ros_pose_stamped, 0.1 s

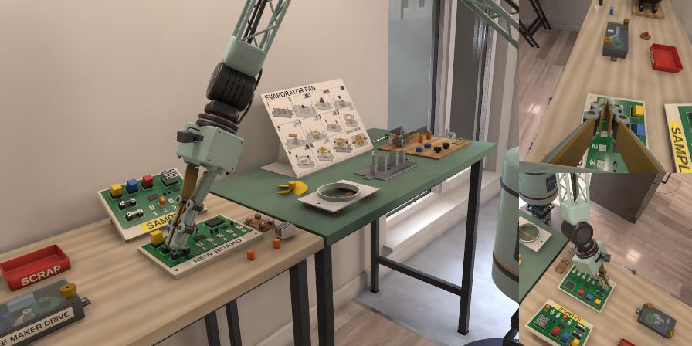R 772 -498 61, 53 0 -85, 0 -100 0, 5. Base. Camera 1129 230 446, -60 -74 -31, -75 65 -8
pose: {position: {x: 0.7723, y: -0.4980, z: 0.0607}, orientation: {x: 0.962, y: 0.000, z: 0.273, w: 0.001}}
gripper: {position: 0.0046}
base: {forward: 0.0000, left: 0.0000, turn_left: 0.000}

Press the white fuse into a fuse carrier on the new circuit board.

pose: {position: {x: 0.7723, y: -0.4980, z: 0.0557}, orientation: {x: 0.962, y: 0.000, z: 0.274, w: 0.001}}
gripper: {position: 0.0000}
base: {forward: 0.0001, left: 0.0000, turn_left: 0.000}
